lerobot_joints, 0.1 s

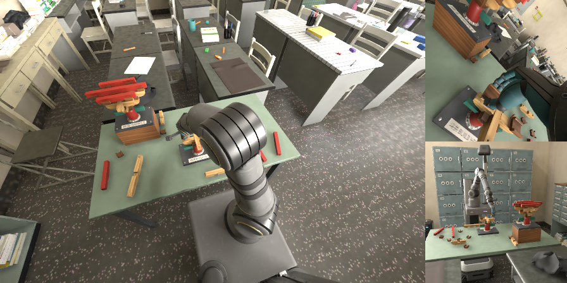R joints -46 17 -28 122 -23 7 42, 482 137 179, 1 3 -100, 100 3 1, 28, tips 14 20 104, 18 60 106, 3 60 105. Torso joints 585. Base. Head -17 55. Camera 8 138 767, 55 -17 -82, -30 -96 0
{"j1.pos": -46.2, "j2.pos": 16.6, "j3.pos": -28.2, "j4.pos": 122.3, "j5.pos": -23.0, "j6.pos": 7.4, "j7.pos": 42.2, "grip.pos": 34, "thumb_x.pos": 14.1, "thumb_y.pos": 20.1, "thumb_z.pos": 104.4, "index_x.pos": 17.7, "index_y.pos": 60.5, "index_z.pos": 106.0, "middle_x.pos": 2.6, "middle_y.pos": 60.2, "middle_z.pos": 105.4, "t1.pos": 585.2, "forward.pos": 0.0, "left.pos": 0.0, "turn_left.pos": 0.0, "pan.pos": -17.2, "tilt.pos": 54.9}

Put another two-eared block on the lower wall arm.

{"j1.pos": -46.3, "j2.pos": 17.0, "j3.pos": -27.9, "j4.pos": 122.8, "j5.pos": -22.9, "j6.pos": 6.6, "j7.pos": 42.2, "grip.pos": 16, "thumb_x.pos": 14.2, "thumb_y.pos": 29.6, "thumb_z.pos": 102.3, "index_x.pos": 17.5, "index_y.pos": 54.6, "index_z.pos": 105.1, "middle_x.pos": 2.9, "middle_y.pos": 55.6, "middle_z.pos": 104.2, "t1.pos": 585.2, "forward.pos": 0.0, "left.pos": 0.1, "turn_left.pos": 0.0, "pan.pos": -17.2, "tilt.pos": 54.9}
